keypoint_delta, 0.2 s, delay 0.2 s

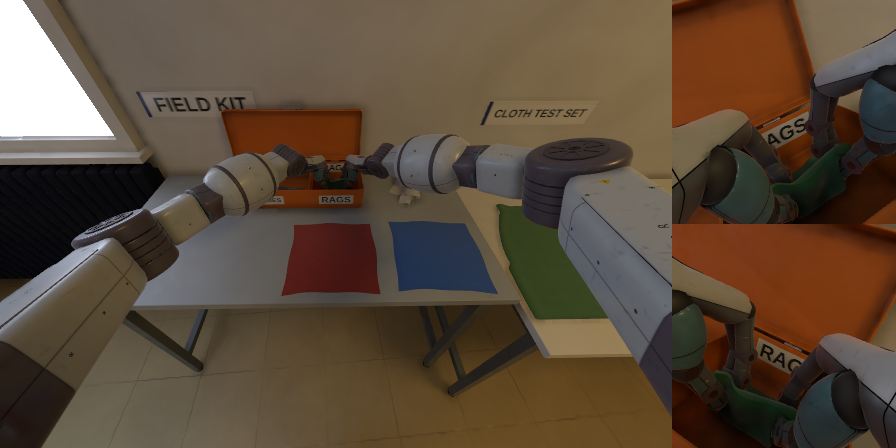R 40 569 800, -30 94 14, -18 -20 96, 0, tips 22 50 151, 30 70 154, 6 69 153. L -44 570 795, 29 95 13, -16 19 -97, 0, tips 22 -48 154, 30 -68 155, 6 -66 154. Base. Head 0 45. Camera 1448, 0 71 71, 100 0 0

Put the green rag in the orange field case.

R500500500501501487499499501t500493501i500503500m500505501 L499500500500501489502500501t499504499i500497499m500494500 B500500500
